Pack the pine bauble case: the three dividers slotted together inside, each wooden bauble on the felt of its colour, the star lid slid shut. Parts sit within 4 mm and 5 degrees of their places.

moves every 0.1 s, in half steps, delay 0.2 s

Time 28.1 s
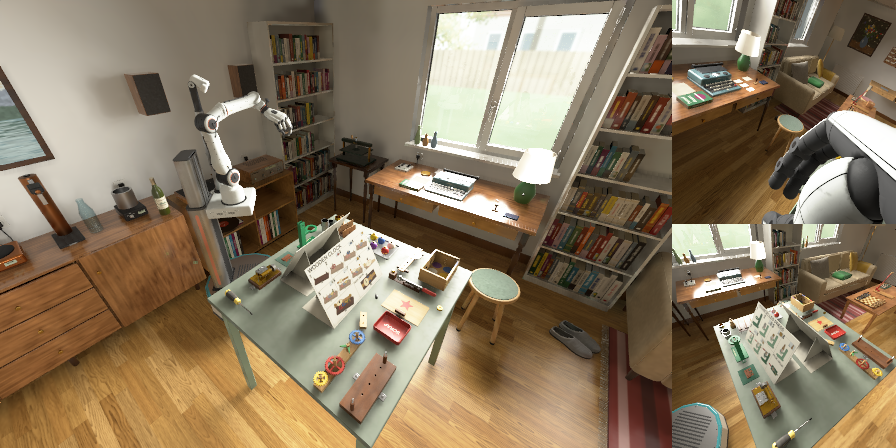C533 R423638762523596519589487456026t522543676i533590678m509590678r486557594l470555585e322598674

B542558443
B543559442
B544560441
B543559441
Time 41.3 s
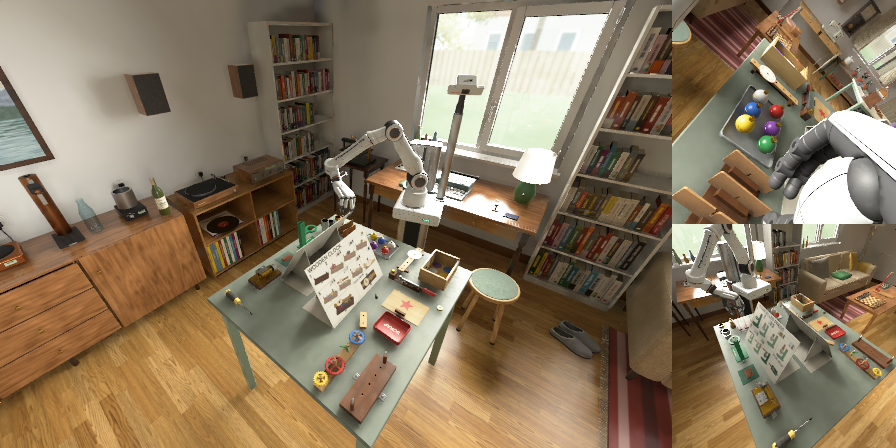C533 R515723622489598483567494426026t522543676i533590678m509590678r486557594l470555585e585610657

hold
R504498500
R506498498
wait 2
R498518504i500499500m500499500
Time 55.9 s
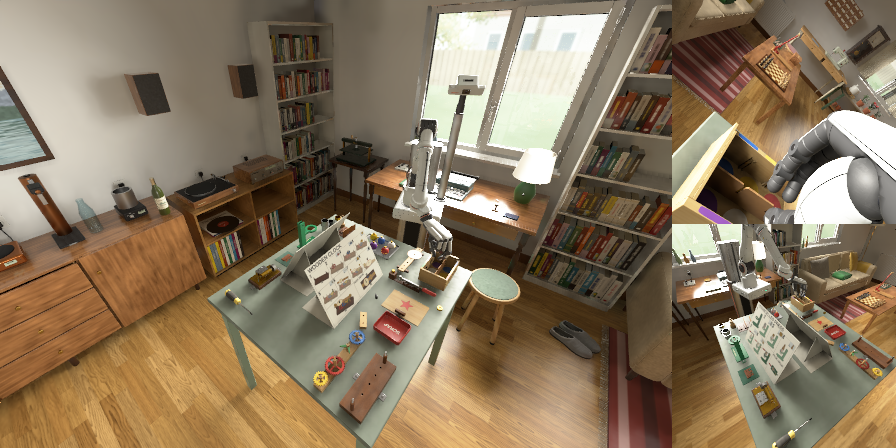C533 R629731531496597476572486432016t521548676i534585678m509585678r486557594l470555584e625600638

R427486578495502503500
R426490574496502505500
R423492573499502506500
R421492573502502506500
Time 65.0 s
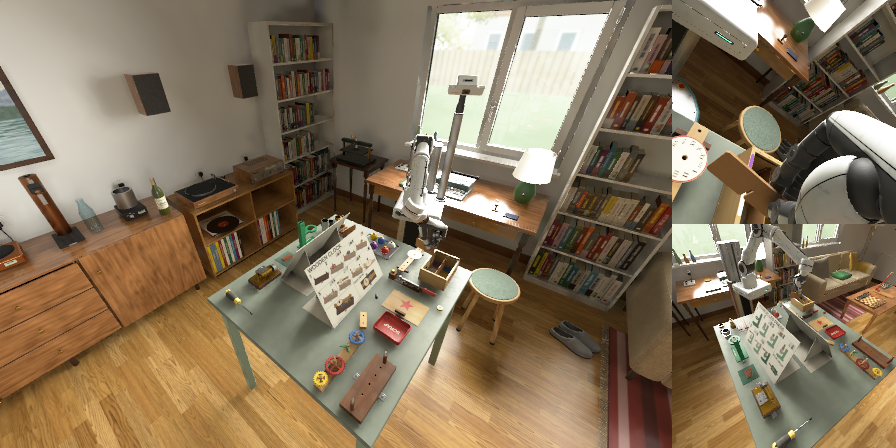C533 R625720524516597484579498562000t521557676i533575678m509575678r486561579l469559572e617619603

R547518448502480499500
R539520458499484498500
R525520472499490498500
R514518484500494500500
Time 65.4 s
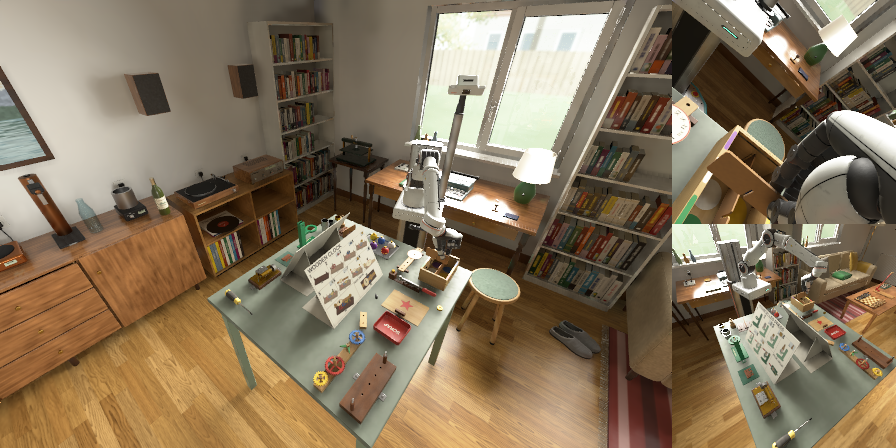C533 R636724513519598490566495575000t521557676i533575678m509575678r486561579l469559572e621632589

R503512493500496500500
R500502500
hold
hold
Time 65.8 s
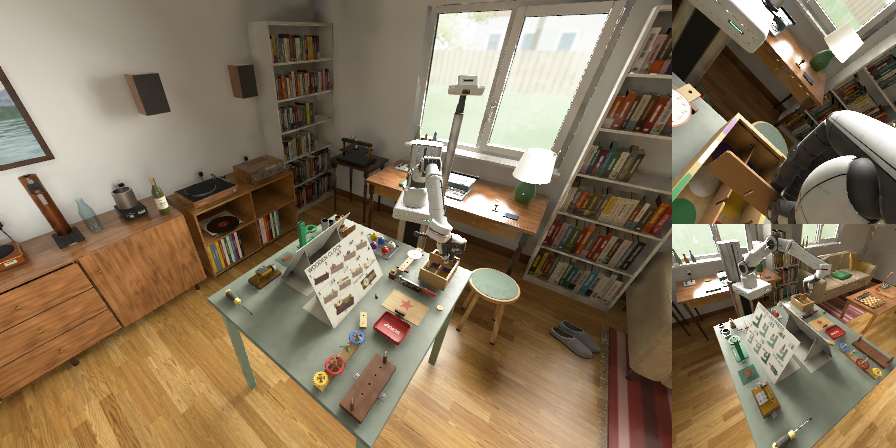C533 R638727510519598491564495577000t521557676i533575678m509575678r486561579l469559572e622637586

hold
hold
R498498504
R496498505
hold
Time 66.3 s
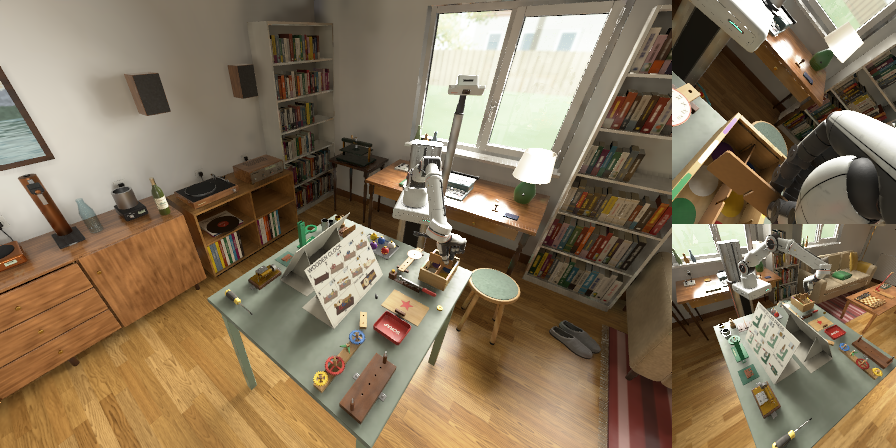C533 R638727510519598491564495577000t521557676i533575678m509575678r486561579l469559572e622636586

Rt502522491
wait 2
R501502502
R503506501501498497500
R501508502502496496500
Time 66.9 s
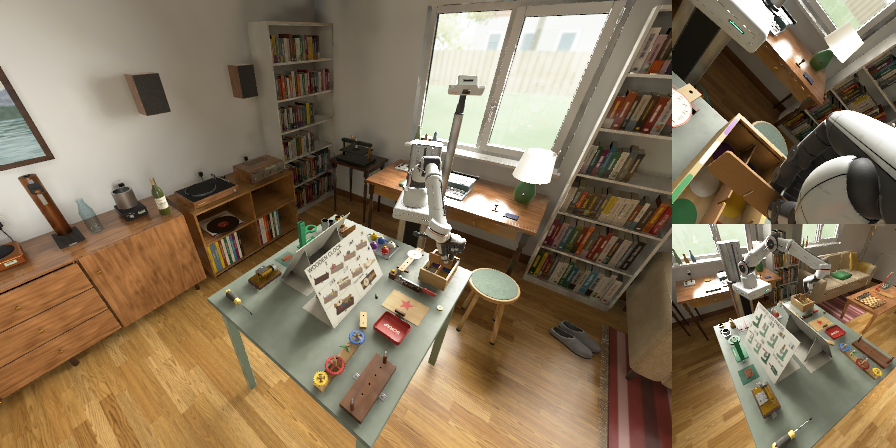C533 R638727510519598491564495577000t521557676i533575678m509575677r486561579l469559572e622636586

R498506501
R499510503
R499514503
R499514503
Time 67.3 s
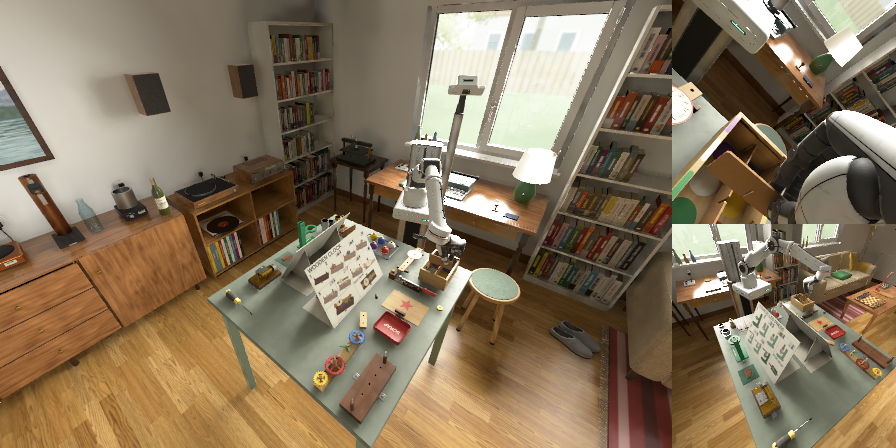C533 R638729510521597492562493578000t521557676i533575678m509575677r486561579l469559572e621639584

R499510503
R498504504
R494502506
R494500506
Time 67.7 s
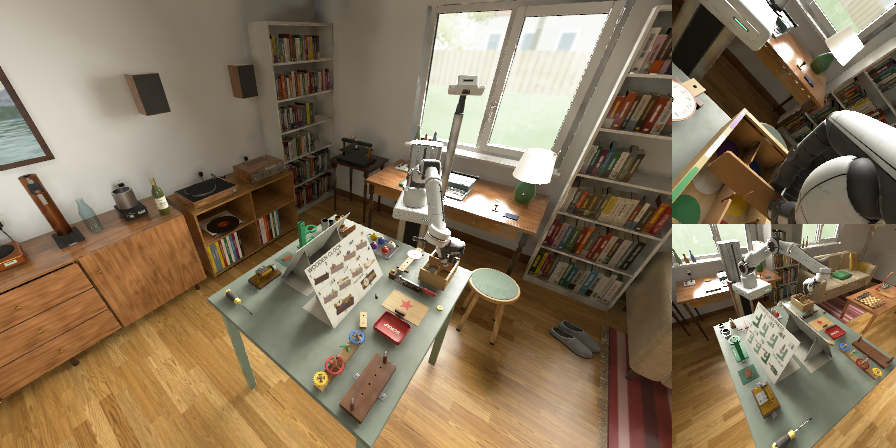C533 R638732510521597492562493578000t521557676i533575678m509575677r486561579l469559572e621640584

R494500506
R496500505501500502500
R499502503
R501506502501500502500
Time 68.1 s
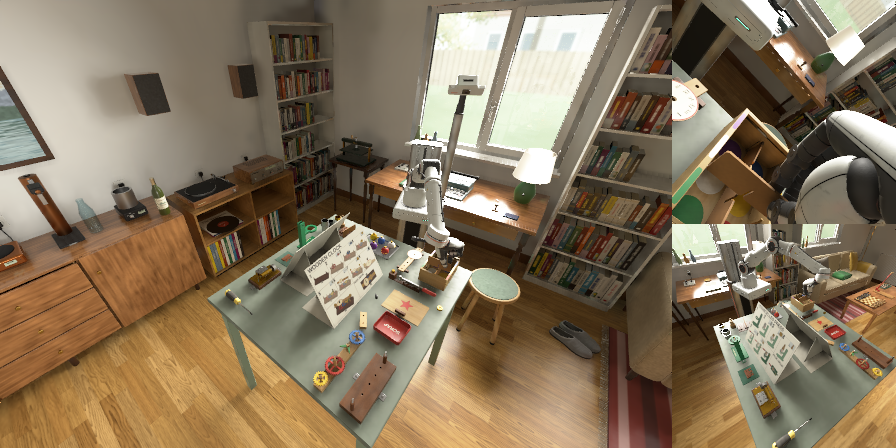C533 R637732511521597492562493578000t521557676i533575678m509575677r486561579l469559572e621639584

R501508502501500502500
R501508502501500502500
R499506503
R499506503
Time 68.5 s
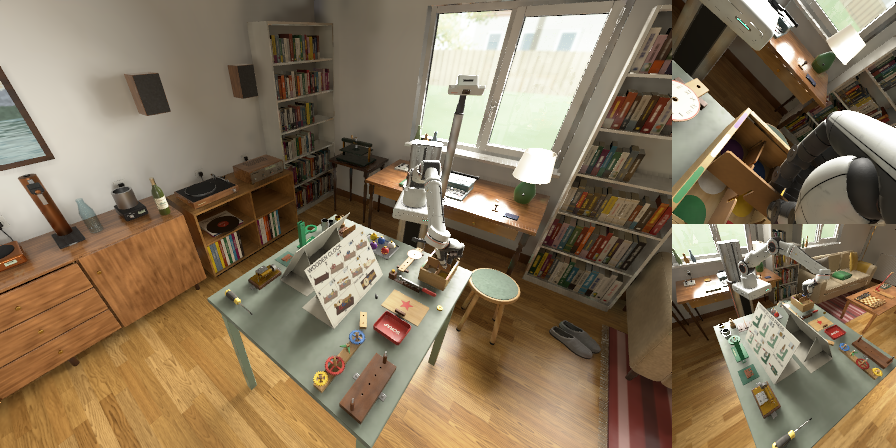C533 R637734511519598493563493578000t521557676i533575678m509575677r486561579l469559572e621641583

R499508503
R501510502
R501510502
R499510503
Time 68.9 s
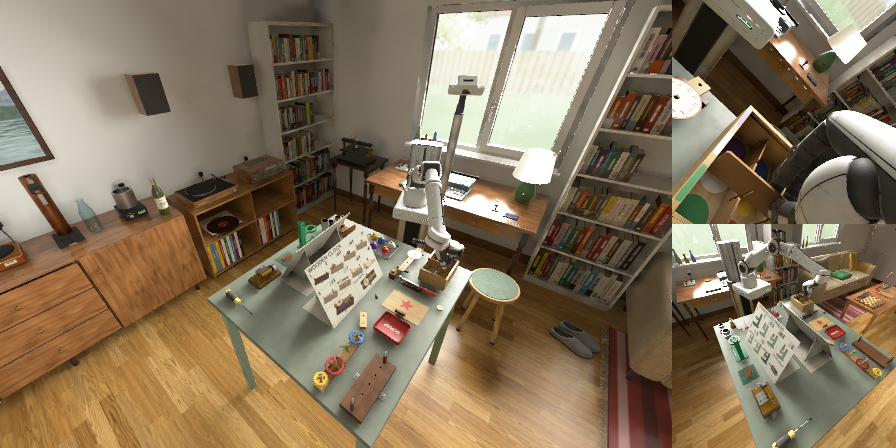C533 R638736511519598494563493578000t521557676i533575678m509575677r486561579l469559572e621642582

R498510504
R499512503
R499512503
R499512503
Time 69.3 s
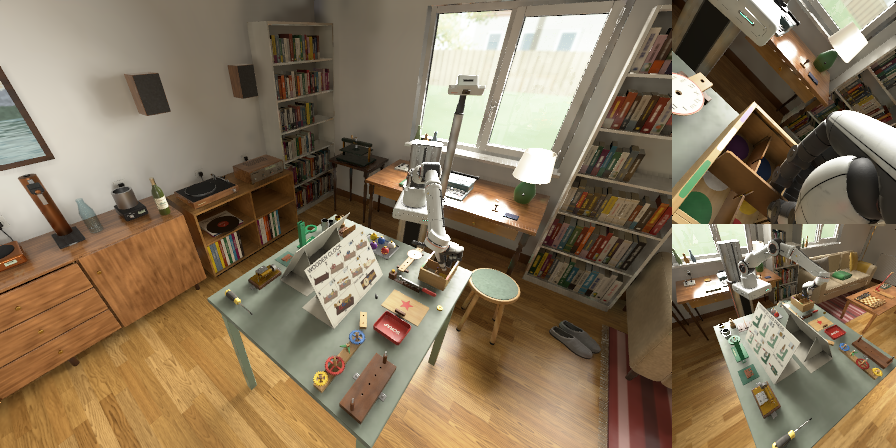C533 R638740511519598494563493578000t521557676i533575678m509575677r486561579l469559572e621643582

R499514503
R499516503
R499518503
R498518501
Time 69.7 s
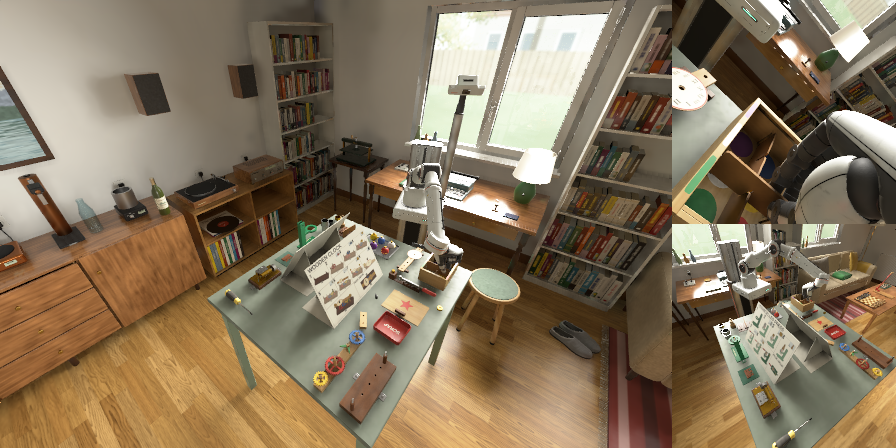C533 R638743510519598494563493578000t521557676i533575678m509575677r486561579l469559572e621644581

R498518501t502522492i499490496
R499516503
R499512503
R499508503
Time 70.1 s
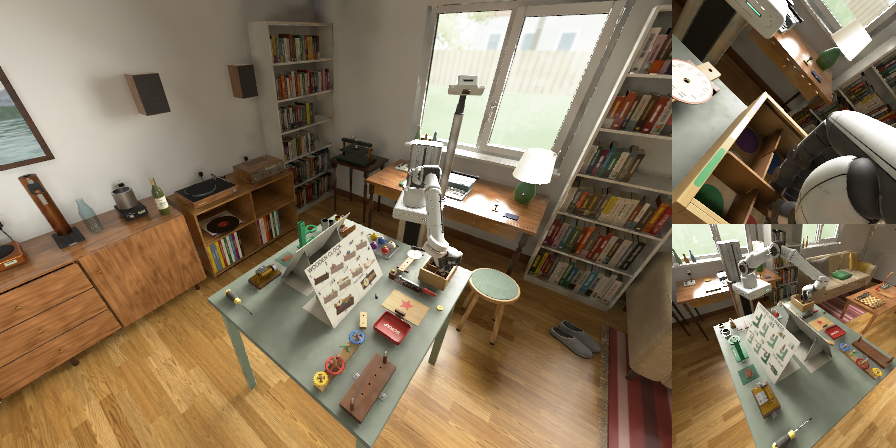C533 R638747510519598494563493578000t521557676i534575678m509575677r486561579l469559572e621646580

R499504503t501517494i498494498m499491496
Rt500506498i499498499m500497498
Rt500499500i500501500m500501500
Rt500499500i500501500m500501500
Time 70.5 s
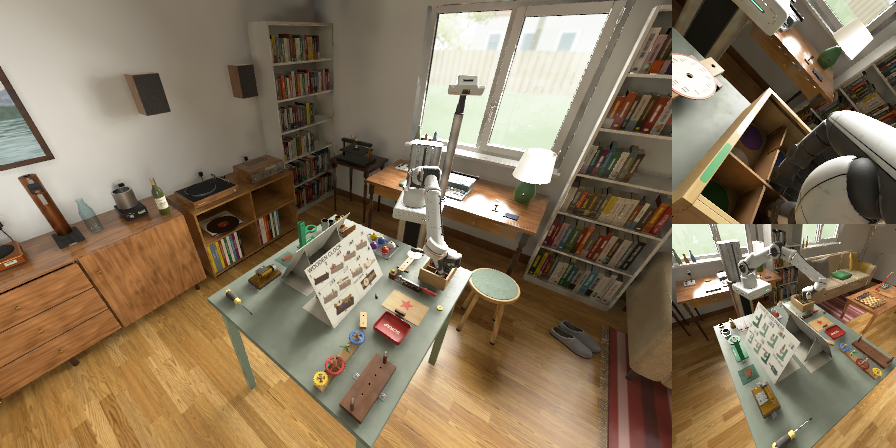C533 R638749510519598493563493578000t521556676i534575678m509575678r486561579l469559572e621647580

Rt500498500i500502500m500502500
Rt500498500i500502500m500502500
Rt500495500i500506500m500506500r500499502l500499502
Rt500496500r500500505
Rt500498500r500499506l501497507
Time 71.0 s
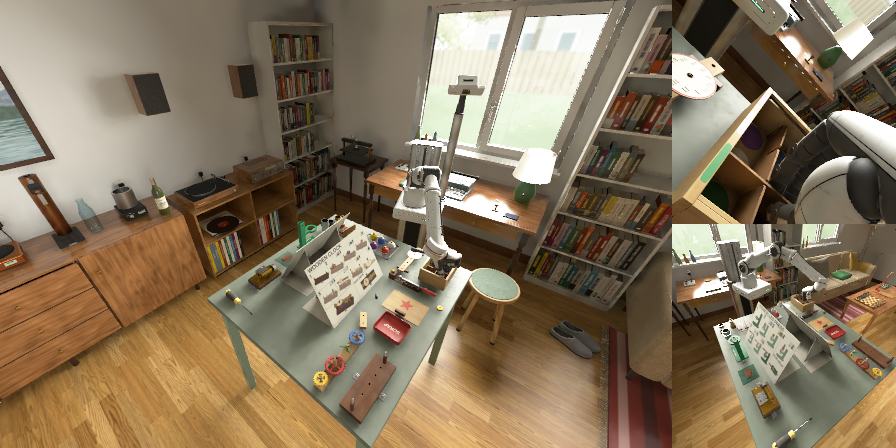C533 R638749510519598493563493578004t521553676i534578678m509578678r486561579l469559572e621647580

Rr500495506l501499504
Ri499501500r500496506l502497505
Rr499501505l501498504
Rr500501505l501498504
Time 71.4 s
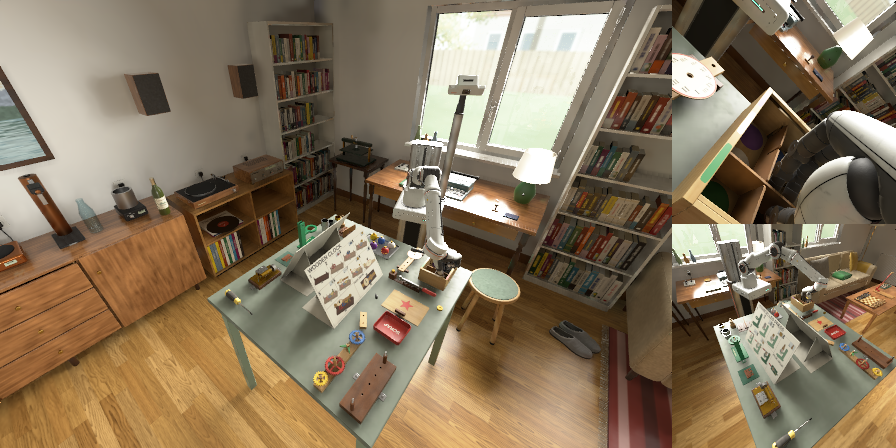C533 R638749510519598493563493578012t521550676i534583678m509583678r486556588l469556579e621647580

Rr500500503
Rr500499502l500501502
R499496503
R499486503r500500501
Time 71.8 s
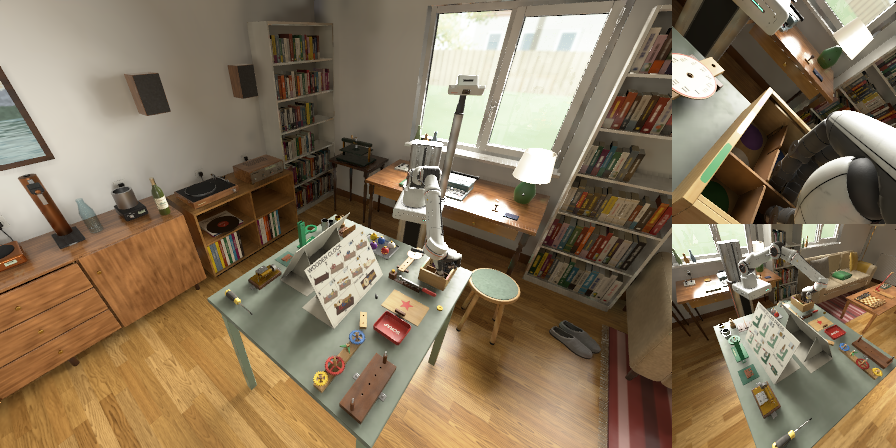C533 R638749510519598493563493578012t521550676i533583678m509583678r486557593l470554583e621647580

R499474503l501500501
R498462501
R498454504
R494448516500502500500
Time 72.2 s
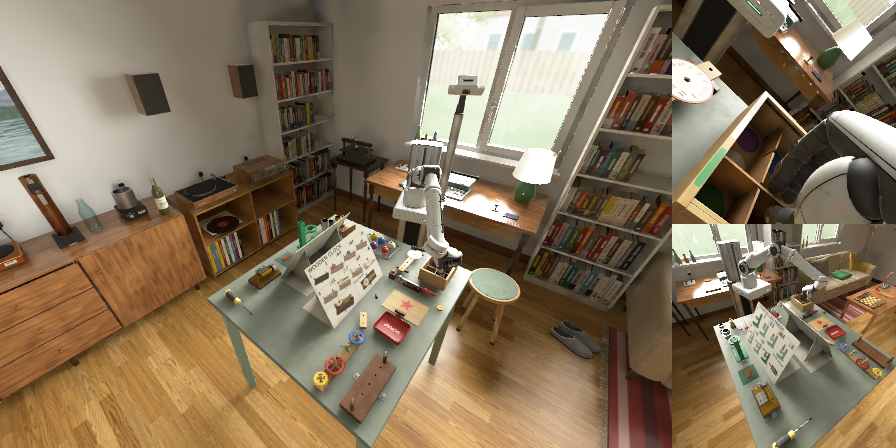C533 R638743510519598493563493578012t521550676i533583678m509583678r486557594l470555584e621645581

R486446530499506503500
R476452551498512504500
R467460571493516504500
R457466585490520507500
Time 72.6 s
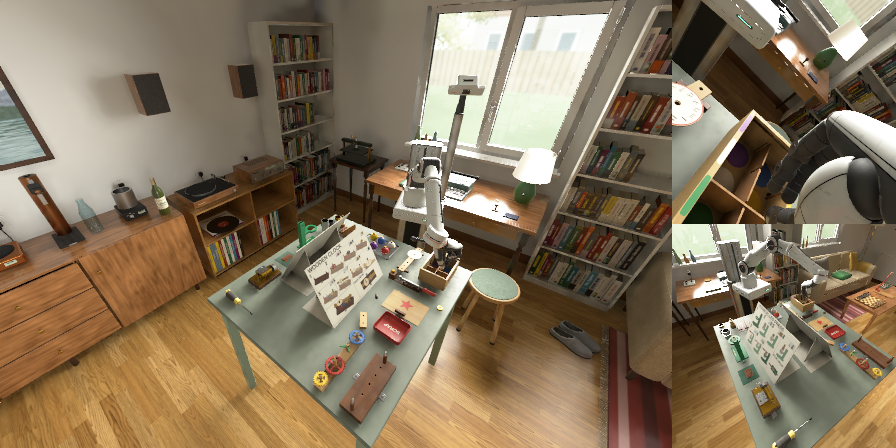C533 R634733518516598490568496573012t521550676i533583678m509583678r486557594l470555584e621633588

R453470590489524509500
R448474593488528510500
R445478592485530510500
R443482589487530509500
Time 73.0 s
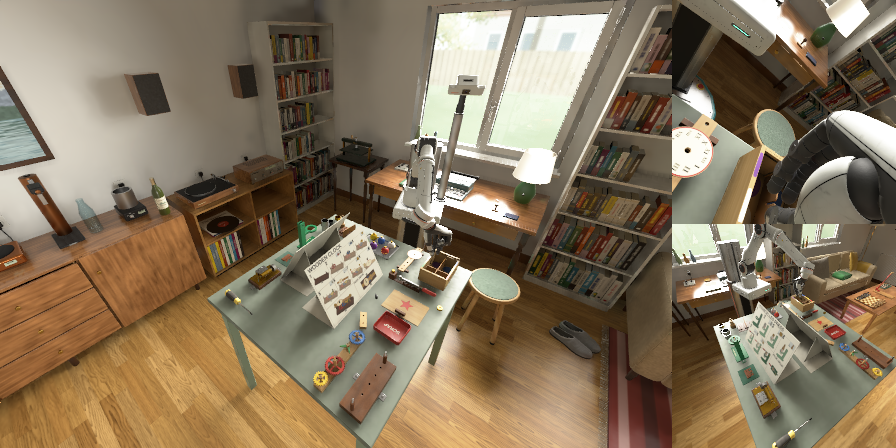C533 R624728534508597479579507561012t521550676i533583678m509583678r486557594l470555584e619612611

R441484586488532508500
R439488582492534505500
R436488582493534504500
R433490577497536502500
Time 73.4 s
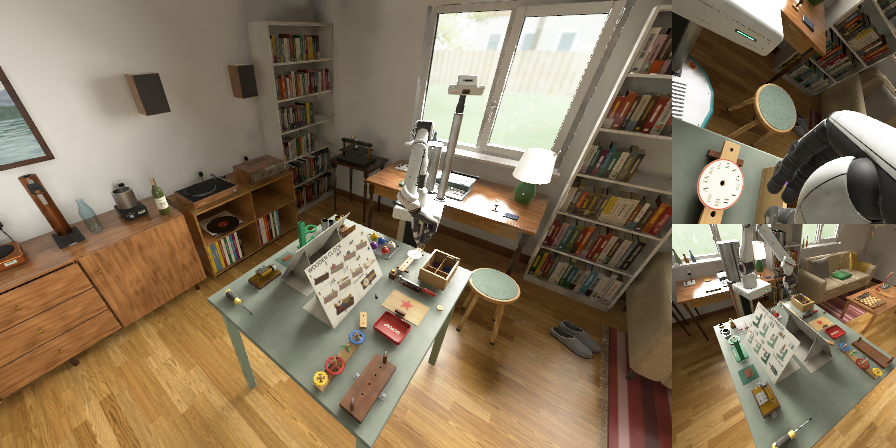C533 R609724554495594468592517535012t521550676i533583678m509583678r486557594l470555584e621601634

R432492572499536498500
R430494569501536497500
R428496565503536498500
R425496565503538498500
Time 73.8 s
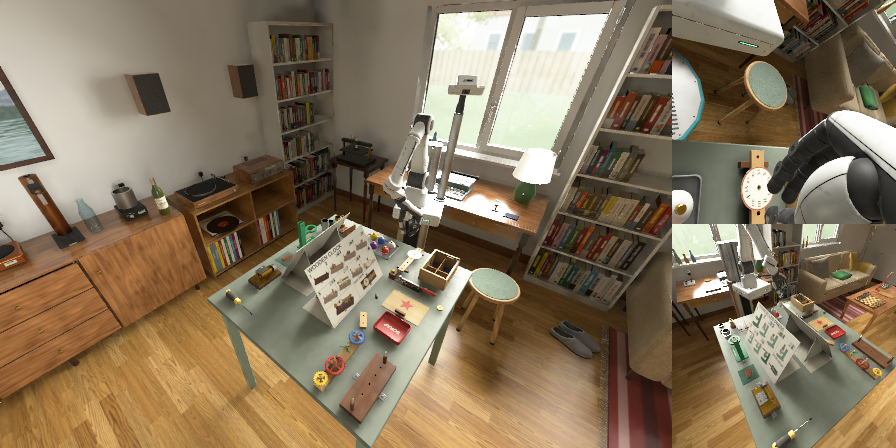C533 R595723568488594467598516511012t521550676i533583678m509583678r486557594l470555584e623598648

R425498560502536499500
R421498558502536499500
R417500556503538498500
R413500554504538495500
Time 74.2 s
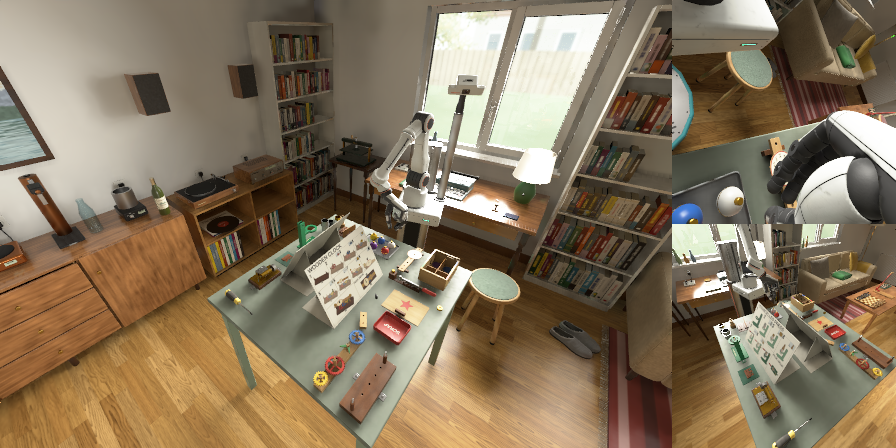C533 R578722582482594472598514484012t521550676i533583678m509583678r486557594l470555584e624598653

R411502550506536494500
R405502549505534492500
R403504546505532490500
R401506542504532488500
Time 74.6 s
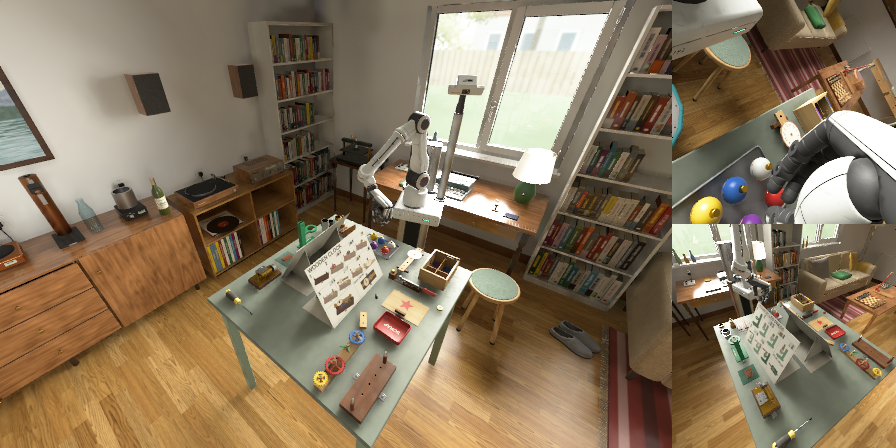C533 R558723594481596478590508458012t521550676i533583678m509583678r486557594l470555584e616599652

R402508540502530489500
R406508535501524490500
R413508528499520491500
R420510523500518493500
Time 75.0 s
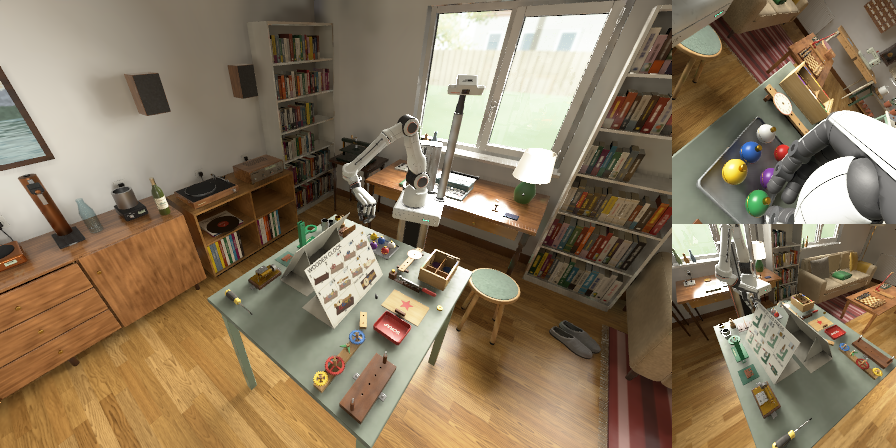C533 R538724603487598483579500439012t521550676i533583678m509583678r486557594l470555584e600603651

R428510518500514496500
R439510513499510498500
R449512509500508500500
R464514507500506500500
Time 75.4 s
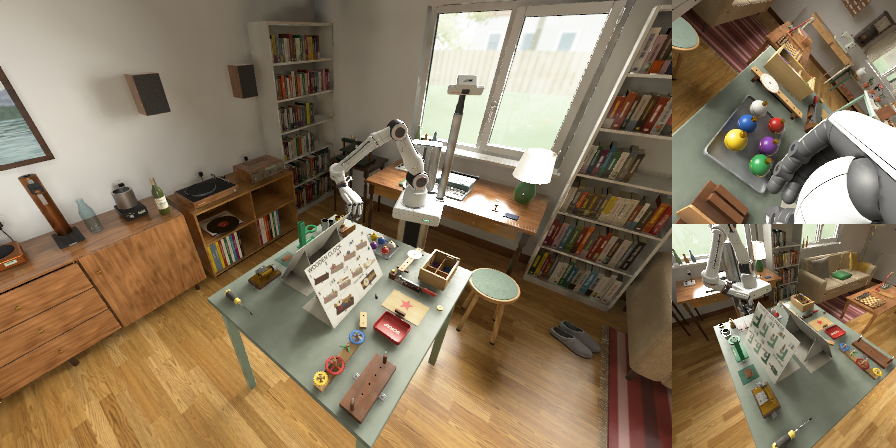C533 R521727608490598483571495430012t521550676i533583678m509583678r486557594l470555584e587609652

R474512505501504502500
R487508501
hold
hold
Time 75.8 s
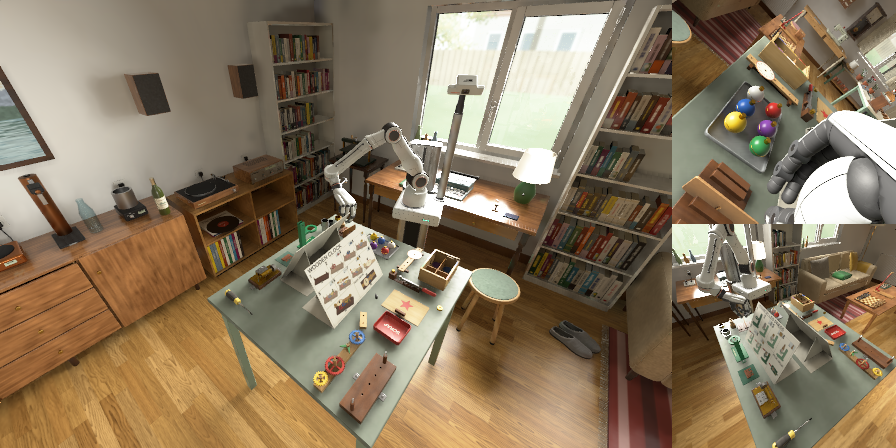C533 R515729609490598483570495428012t521550676i533583678m509583678r486557594l470555584e582613652

hold
hold
hold
R506498498
hold
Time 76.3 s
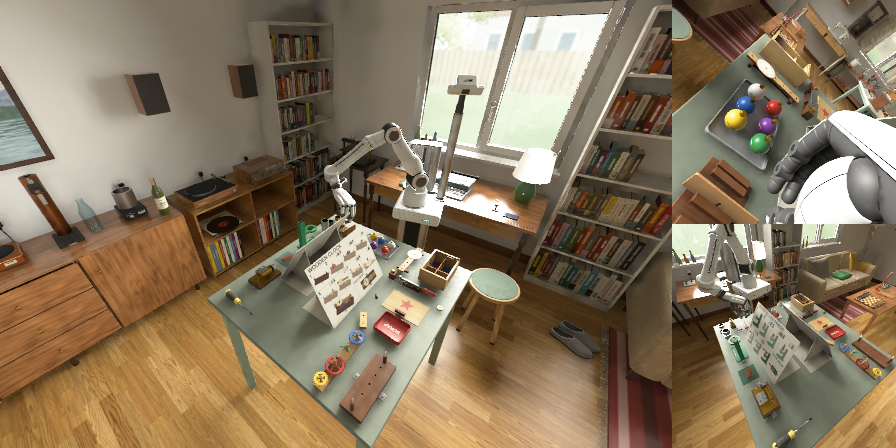C533 R515729609490598484570495428012t521550676i533583678m509583678r486557594l470555584e582613652

R503498498
hold
hold
R503518501498502501500
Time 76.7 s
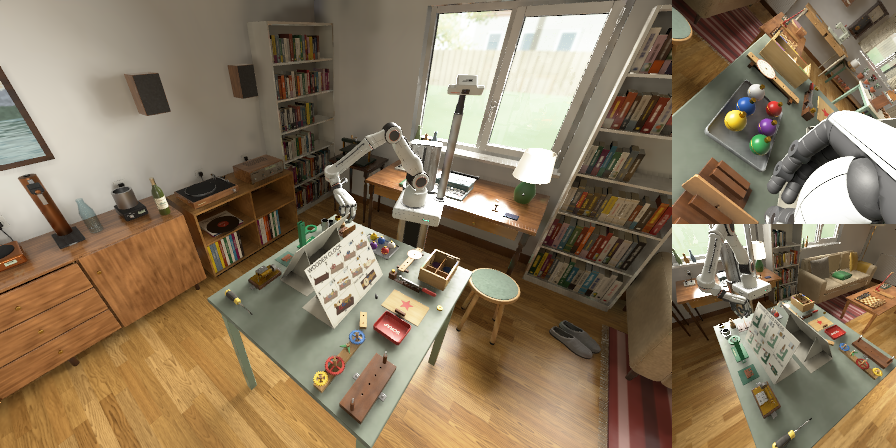C533 R516729608489598484570495428012t521550676i533583678m509583678r486557594l470555584e582612652

R503538501
R501552502498502501500
R501552502498502501500
R504548502
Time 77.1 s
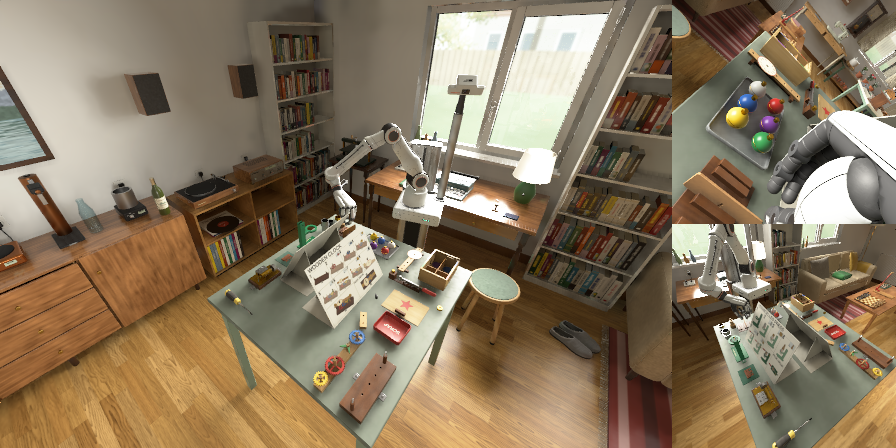C533 R516736608489598483569495428012t521550676i533583678m509583678r486557594l470555584e579614652

R503538501500502500500
R503528501
R503524501
R503518501
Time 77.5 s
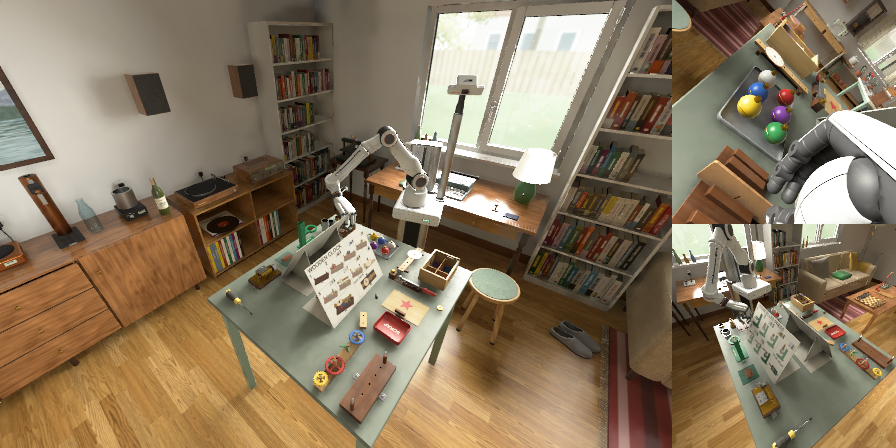C533 R516746608489598483568494427012t521550676i533583678m509583678r486557594l470555584e575618651

R501514502
hold
hold
R502498499
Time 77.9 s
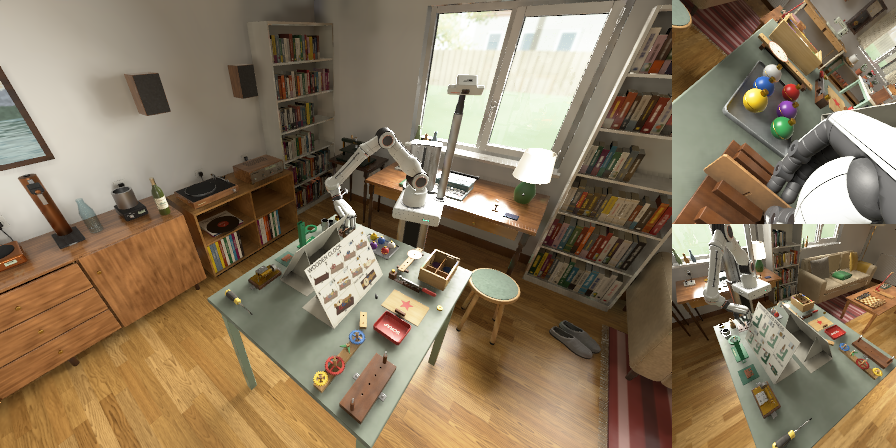C533 R516749609489598483568494427012t521550676i533583678m509583678r486557594l470555584e573619651

Rt500504500i500495500m500495500
hold
Rt500504500i500495500m500495500
Rt500503500i500495500m500495500
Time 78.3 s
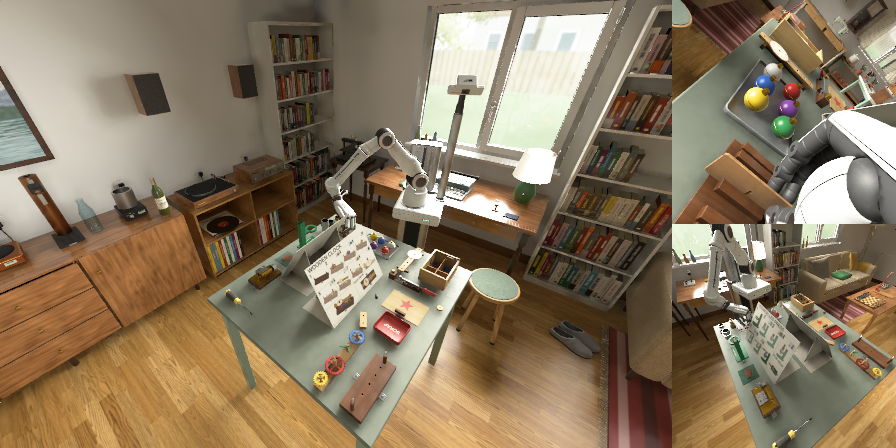C533 R516749609489598483568495427006t521553676i533580678m509579678r486557594l470555584e573619651

Rt500503500i500495500m500495500
Rt501500500i500499500m500499500
Rt501509497i499497498m499497498r500500498l500501498
Rt502519493i498493496m499493495r500500496l501500496
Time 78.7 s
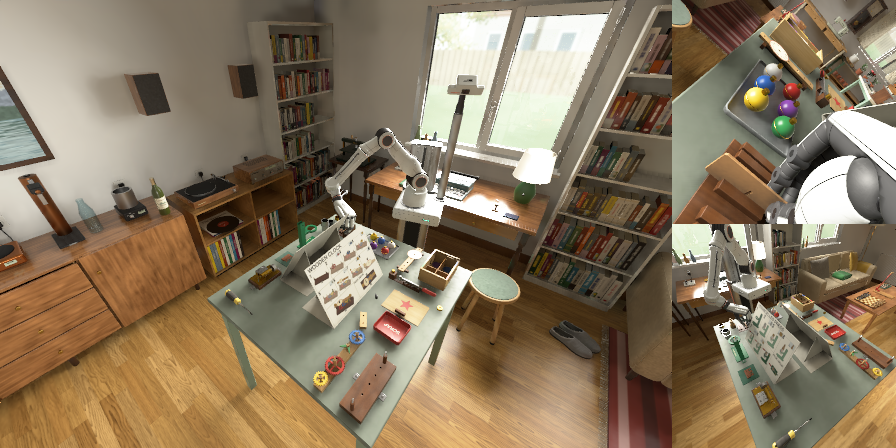C533 R516749609489598483568495427001t521554677i534575678m509576679r486557594l470555584e573619651

Rt503524491i498490496m499489494r500500496l501501496
Ri498490496r500500496l501501496
Rr500500496l501501496
Rt502522492r500500496
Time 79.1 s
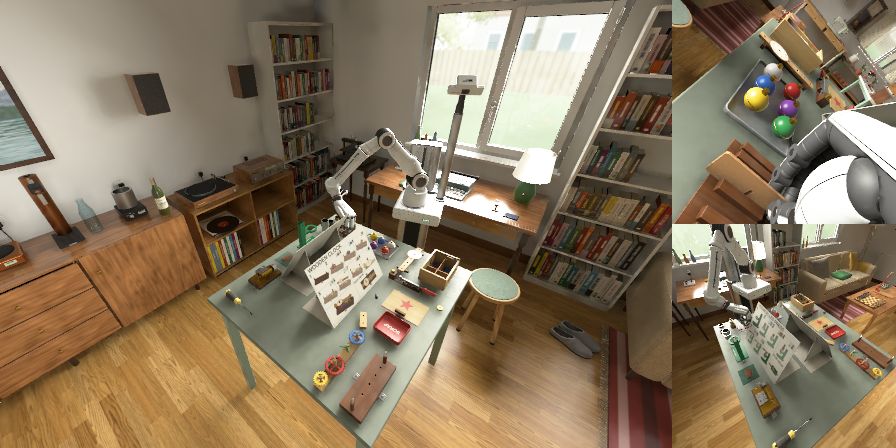C533 R516749609489598483568495427000t521557676i534575677m509576677r486557588l470556579e573619651

Rr500501496l500501497
Rr500501496l500501497
hold
R503492501r499501496l500501497
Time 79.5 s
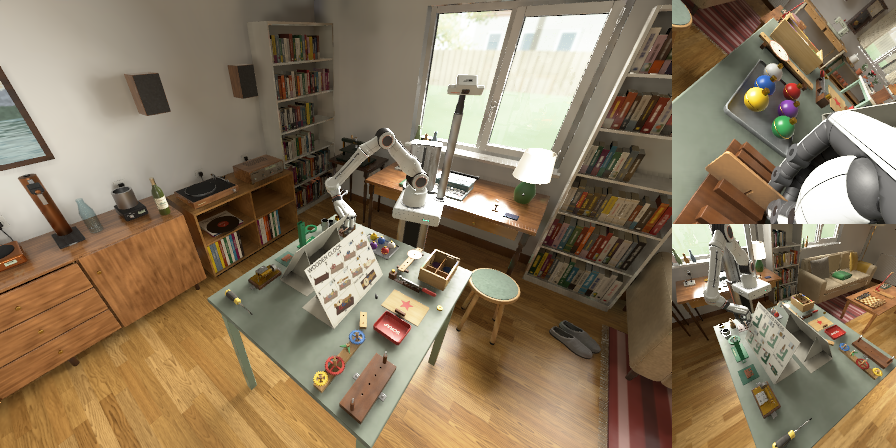C533 R516749609489598483568495427000t521557676i534575677m509576677r486558583l470557575e573619651

R503482501
R503470501
R503460501r500502499l500501499
R500452500498502501500
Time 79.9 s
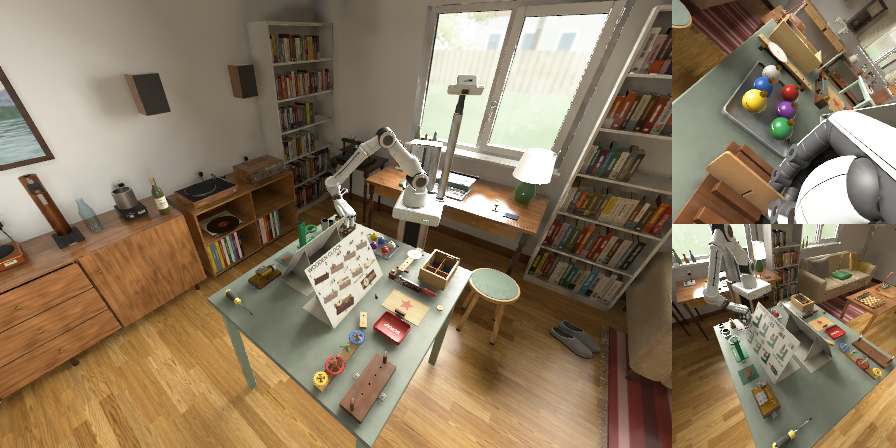C533 R516746609489598483568495427000t521557676i534575677m509576677r486559580l469558573e575618651

R500450500496508500500
R503450501492516503500
R504448502488524503500
R506444501484532505500
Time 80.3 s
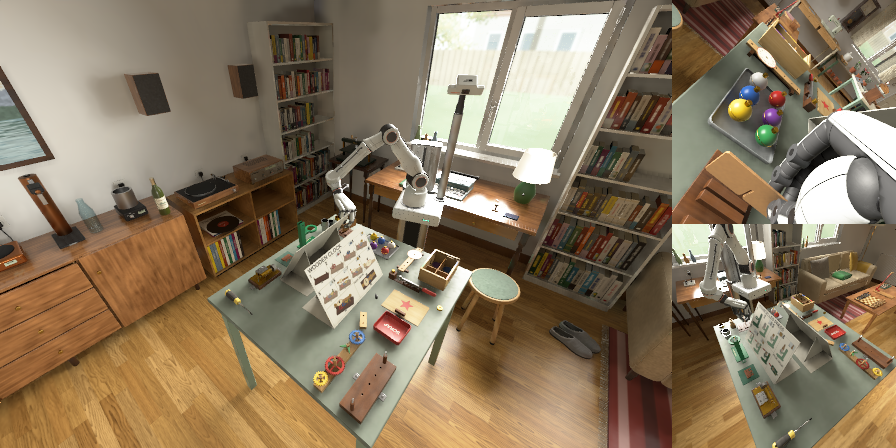C533 R516734608485597479561493421000t521557676i534575677m509576677r486560580l469559572e582613653

R504436500481536507500
R506426498479538509500
R505420497479540511500
R503414491478540514500
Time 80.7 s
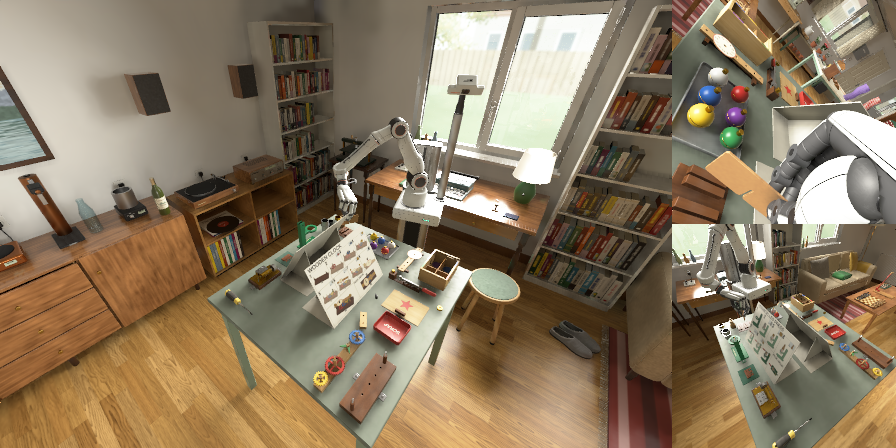C533 R516721608475593473541484410000t521557676i534575677m509576677r486560580l469559572e597604657

R503408486479538516500
R502402482478534517500
R502398477476532518500
R499398472479526519500
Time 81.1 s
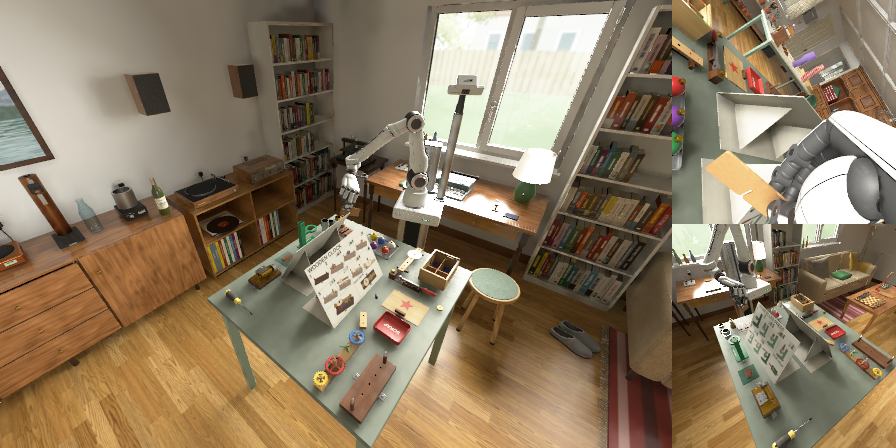C533 R515700605456584468517472405000t521557676i534575677m509576677r486560580l469559572e620598659

R500398467479520519500
R498400461475520516500
R501404454469520515500
R503410446464520514500
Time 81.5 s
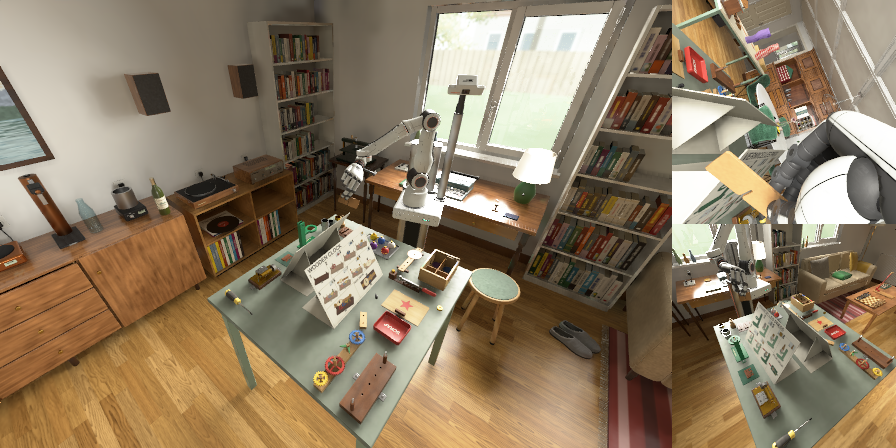C533 R514677598440571464504458409000t521557676i534575677m509576677r486560580l469559572e639597660

R506414439459520510500
R510422431458516505500
R517430423461514502500
R524442415462512496500
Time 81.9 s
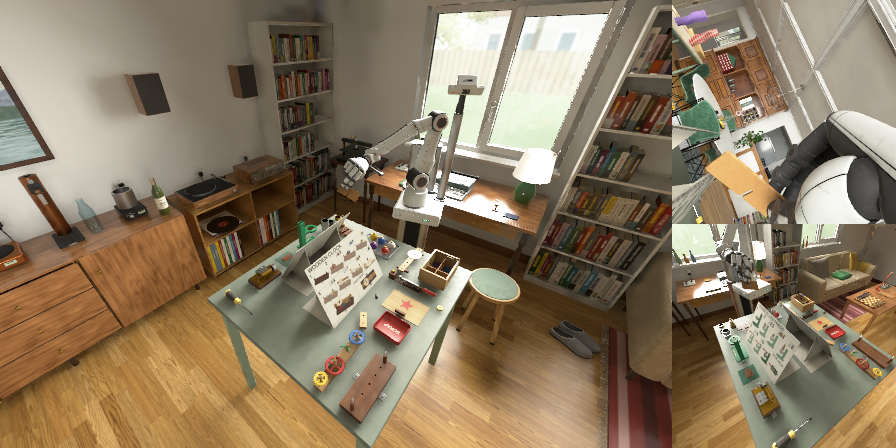C533 R515658584430556456494434425000t521557676i534575677m509576677r486560580l469559572e649599663

R534454409461508492500
R544472410465506487500
R551486410469504482500
R558500417474504479500
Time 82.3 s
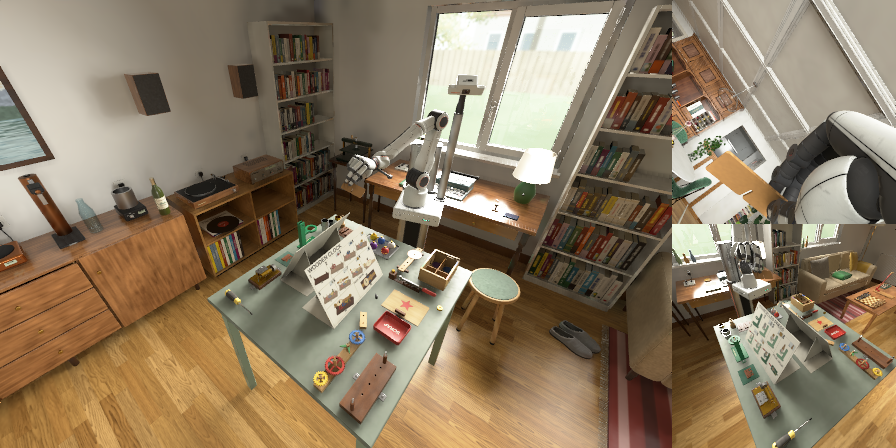C533 R524647563431548446481416449000t521557676i534575677m509576677r486560580l469559572e649599669

R564512423478504474500
R570520431483504470500
R573526439488504470500
R574530445491502468500
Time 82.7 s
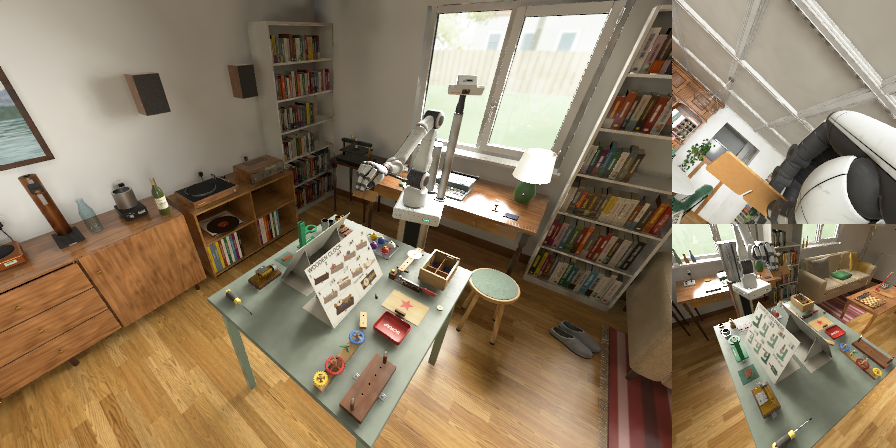C533 R536649548438552442464415462000t521557676i534575677m509576677r486560580l469559572e643599673

R575536450493502464500
R576538456496504464500
R581544460501502464500
R583548466504502462500
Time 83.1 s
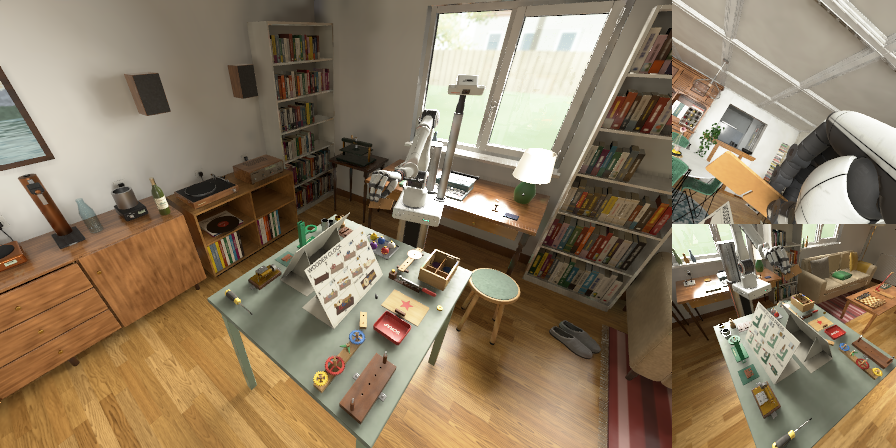C533 R553658536451563440442425468000t521557676i534575677m509576677r486560580l469559572e639599674

R585548469507502462500
R585550474509500463500
R584554479512498464500
R582556483514498467500
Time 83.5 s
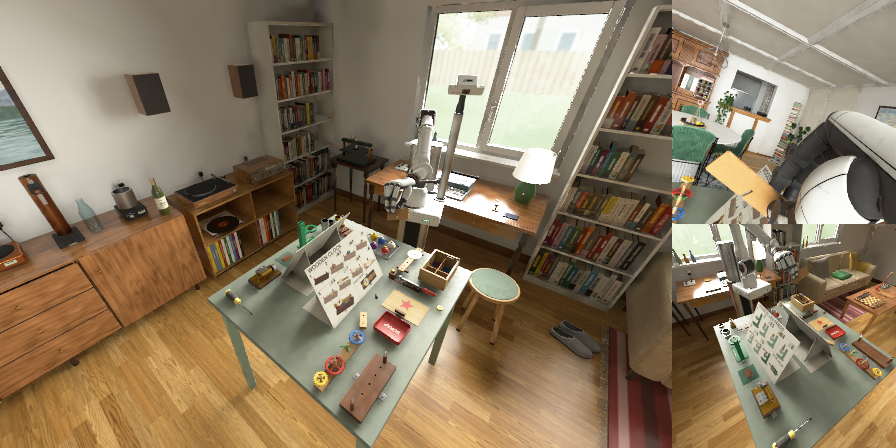C533 R573670529469577444424445466000t521557676i534575677m509576677r486560580l469559572e635598673

R584556486517498470500
R584558491520496473500
R584560494523494476500
R583560496523492480500
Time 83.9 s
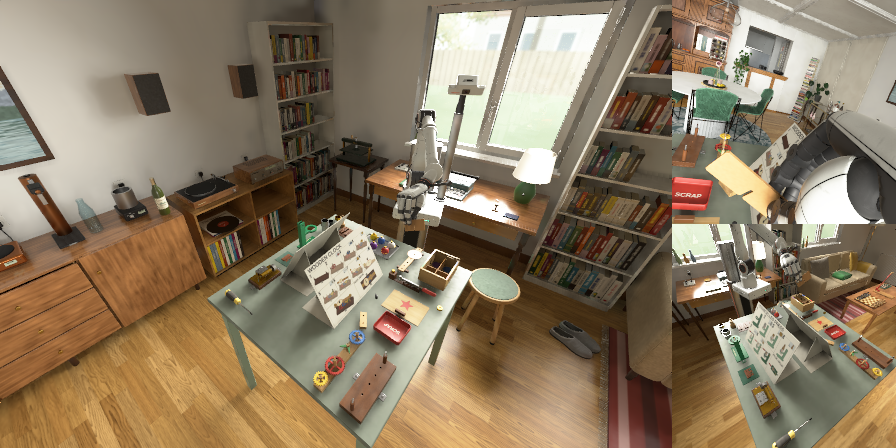C533 R596685526490589455414470459000t521557676i534575677m509576677r486560580l469559572e632597668

R584562501526490485500
R583566503530486490500
R581568505530484495500
R576570508530480502500
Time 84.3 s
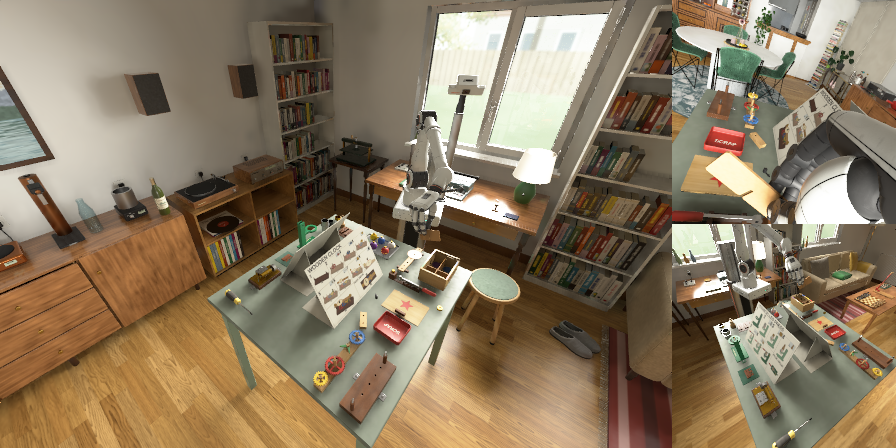C533 R615699527501597474416487448000t521557676i534575677m509576677r486560580l469559572e632597659

R574572512530478509500
R564568511528478513500
R550564511526478514500
R537556509522480516500
